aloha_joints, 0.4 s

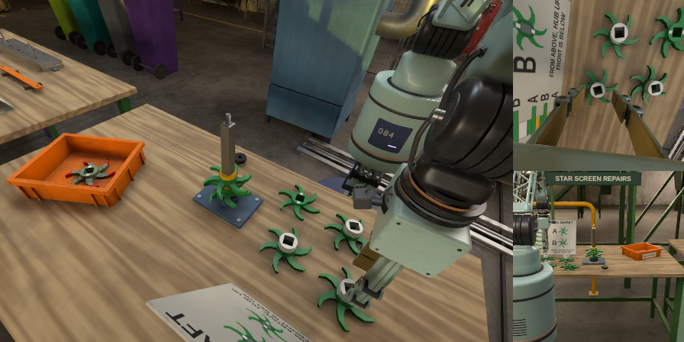R joints -3 46 104 0 30 -90, 803 45 873, 0 0 -100, -100 -6 0, 70. Torso joints 151. Base. Camera 1098 -48 1320, -65 -36 -68, -54 84 8
[-0.059, 0.807, 1.809, -0.006, 0.530, -1.562, 0.40, 0.151, 0.000, 0.000, 0.000]

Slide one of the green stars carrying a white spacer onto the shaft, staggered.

[-0.058, 0.829, 1.803, 0.000, 0.514, -1.568, 0.40, 0.150, 0.000, 0.000, 0.000]
